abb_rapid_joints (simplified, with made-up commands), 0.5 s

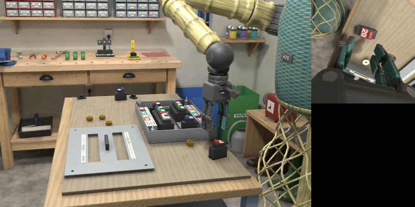R joints 105 17 64 120 -87 -65 1, 532 90 121, 0 -1 -100, 99 13 0, 48. Torso joints 748. Base. Camera 1054 1020 528, -30 -90 -31, -95 31 2
MoveAbsJ [105.5,17.3,64.4,120.1,-86.9,-65.1,1.2], v10, fine, tool0;
g_MoveTo 48.1;
Set_torso [747.8];
Set_base [0.0,0.0,0.0];

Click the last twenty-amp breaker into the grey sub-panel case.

MoveAbsJ [104.2,15.1,64.1,118.7,-88.1,-64.2,1.2], v50, fine, tool0;
